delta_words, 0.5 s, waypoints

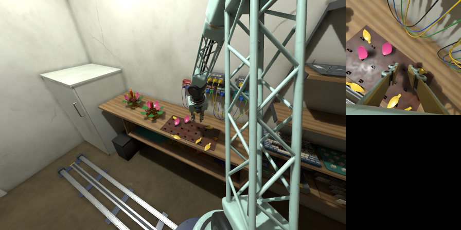R 196 578 714, 17 94 31, 98 -18 -1, 36. Base. Head -20 37. Camera 682, 0 60 80, 100 0 0

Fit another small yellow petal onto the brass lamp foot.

R right 37 up 2 tipnear 2 cw 35 tipleft 13 B500500500
